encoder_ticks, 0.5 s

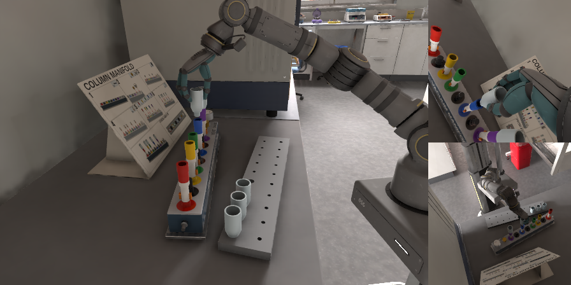R joints -128 -59 -84 45 -65 79 -8, 601 -162 220, -1 0 -100, 99 14 0, 25, tips 13 18 104, 21 56 105, 5 56 105. Torso joints 457. Base. Camera 614 532 431, -7 -89 -44, -99 10 -4
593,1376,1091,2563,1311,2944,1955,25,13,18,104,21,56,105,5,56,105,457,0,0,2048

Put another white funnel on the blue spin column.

592,1371,1089,2563,1312,2945,1956,10,14,30,102,19,49,104,5,52,103,457,0,0,2048
